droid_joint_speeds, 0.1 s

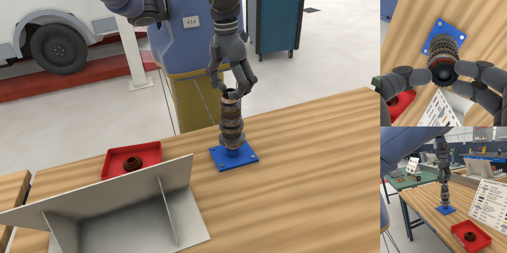R joints 124 28 -110 123 -71 23 156, 609 -59 251, 1 0 -100, 89 46 1, 28, tips 0 -27 159, 15 23 161, -15 23 161. Torso joints 609. Base. Camera 1253 -279 631, -81 11 -58, 23 96 -13

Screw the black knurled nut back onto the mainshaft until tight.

[0.01, 0.00, -0.02, 0.00, 0.02, 0.00, -0.87, 0.78, 0.000, -0.016, 0.002, 0.000, 0.013, 0.001, 0.000, 0.021, 0.001, 0.000, 0.000, 0.000, 0.00]
